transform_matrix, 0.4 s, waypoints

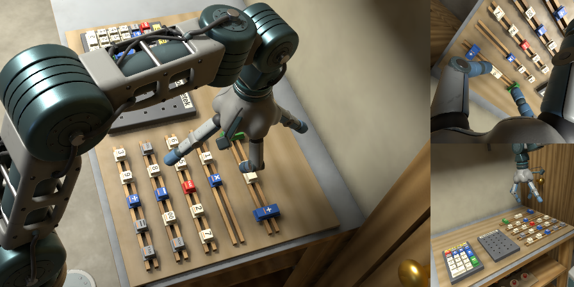R 568 144 152, 0 0 -100, -24 97 0, 55, tips 0 -37 157, 124 0 138, 0 37 157, -124 0 138. Camera 406 -337 865, 14 56 -82, 99 -10 10
matrix: -0.970 -0.242 0.000 0.568 -0.242 0.970 0.000 0.144 0.000 0.000 -1.000 0.152; gripper: 0.055; thumb: 0.000 -0.037 0.157; index: 0.124 0.000 0.138; middle: 0.000 0.037 0.157; ring: -0.124 0.000 0.138

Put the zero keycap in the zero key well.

matrix: -0.972 -0.233 0.002 0.612 -0.233 0.972 0.000 0.170 -0.002 0.000 -1.000 0.060; gripper: 0.056; thumb: 0.000 -0.038 0.157; index: 0.124 0.000 0.137; middle: 0.000 0.038 0.158; ring: -0.124 0.000 0.137
